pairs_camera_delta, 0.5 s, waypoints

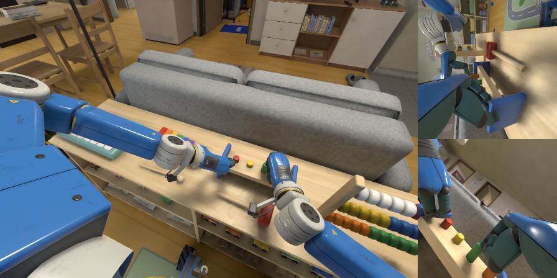R 190 82 568, 7 9 99, 9 -99 8, 0, tips 21 44 81, 17 48 124, 7 43 74. L 52 78 611, 31 0 95, -91 -30 29, 12, tips 15 -25 125, 21 -52 125, 4 -51 125. Camera 587, 0 -68 -73

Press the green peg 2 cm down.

R: position x=+0 y=+14 z=+19 rotation rx=-0.8 ry=-0.1 rz=-0.3 thumb thumb_x=+1 thumb_y=+1 thumb_z=+1 index index_x=+0 index_y=+1 index_z=+0 middle middle_x=+0 middle_y=+0 middle_z=+0 | L: position x=-4 y=+6 z=+9 rotation rx=-0.8 ry=-0.8 rz=+0.3 grip=-12 thumb thumb_x=+1 thumb_y=-14 thumb_z=-3 index index_x=+0 index_y=+5 index_z=-2 middle middle_x=+0 middle_y=+4 middle_z=-2
